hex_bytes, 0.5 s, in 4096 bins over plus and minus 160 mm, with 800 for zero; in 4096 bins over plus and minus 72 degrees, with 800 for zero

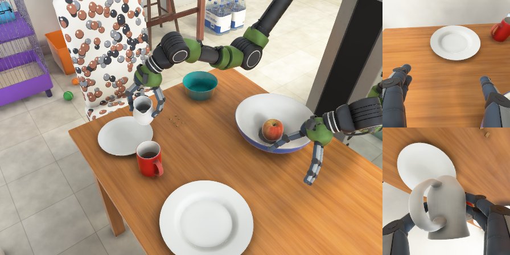R -151 695 796, -18 92 -36, 98 11 -18, 62, tips 0 -40 145, 12 42 147, -12 38 147. L 291 688 567, -61 67 -43, -51 9 86, 126, tips 0 75 145, 12 -74 147, -12 -74 147. Camera 840, 1 70 72, 100 -1 0

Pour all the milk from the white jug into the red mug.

65B7F88BA82D9736979FA800800800800800800800800800800800800800800800000800800800800800800800800800
